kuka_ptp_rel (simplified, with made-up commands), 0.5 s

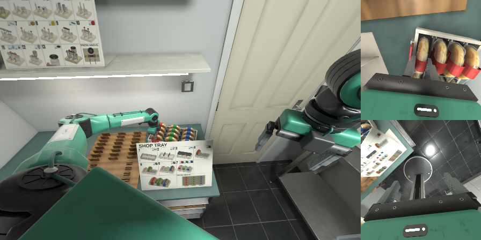R joints 108 41 -81 126 -67 98 -92, 403 -131 524, 0 0 -100, 0 -100 0, 110. L joints 51 58 -74 81 73 -70 -52, 578 461 93, 0 0 -100, 97 26 0, 25. Torso joints 873. Base. Head 26 43. Camera 130 38 810, 65 32 -68, 44 -90 0

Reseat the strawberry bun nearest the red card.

L: PTP_REL {A1 0.25, A2 0.16, A3 0.15, A4 0.30, A5 0.09, A6 -0.41, A7 0.06}
L: GRIP(15.3)
